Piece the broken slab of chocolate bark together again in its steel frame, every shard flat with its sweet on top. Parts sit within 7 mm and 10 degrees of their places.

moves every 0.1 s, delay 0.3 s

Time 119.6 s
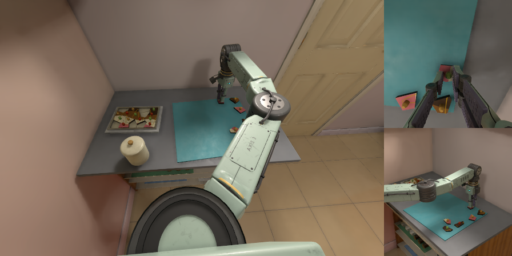C551 R544626410500600500473500596017e553569320

hold
R500500500500500500497
hold
hold
R500494500
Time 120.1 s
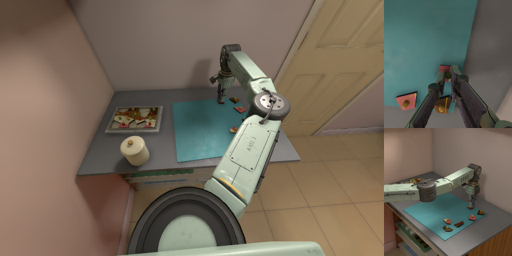C551 R544626410500600500473500596011e553569320

R499488500
R496482499
R490480496
R476481490
R462485484
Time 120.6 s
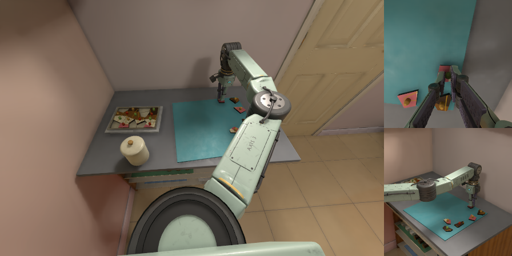C551 R543622410500600500473500596011e552566320

R449492479
R442498476
R439500475
R439500476
R438500475e490502508
